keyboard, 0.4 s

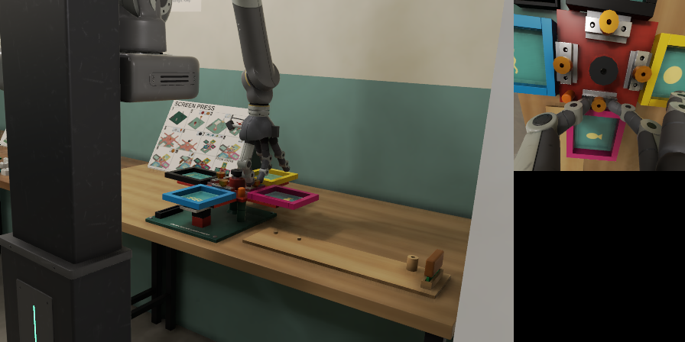R 13 339 1399, 0 100 0, 54 0 84, 30, tips 0 -28 175, 30 120 161, 0 26 178, -30 123 158. Base. Camera 1267, 1 22 97, 100 -5 0

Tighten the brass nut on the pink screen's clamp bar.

> f2 e1 x7 thumb 0 4 0 middle 0 -4 0
